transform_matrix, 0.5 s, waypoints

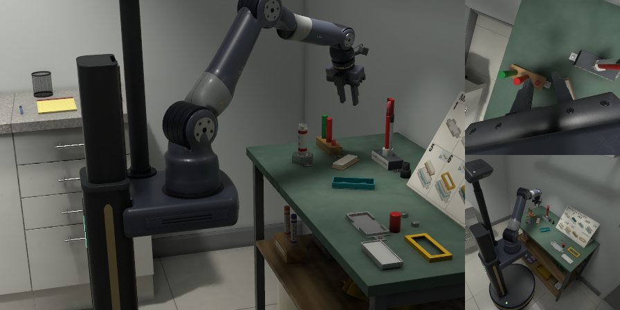R 619 310 181, 25 25 -94, 63 -78 -4, 34. Base. Camera -242 -1801 758, 21 93 -32, 97 -23 -2
matrix: 0.737 0.627 0.252 0.619 0.577 -0.778 0.248 0.310 0.351 -0.037 -0.935 0.181; gripper: 0.034
base: 0.000 0.000 0.000

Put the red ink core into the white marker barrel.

matrix: 0.593 0.770 0.235 0.589 0.717 -0.638 0.281 0.372 0.367 0.002 -0.930 0.154
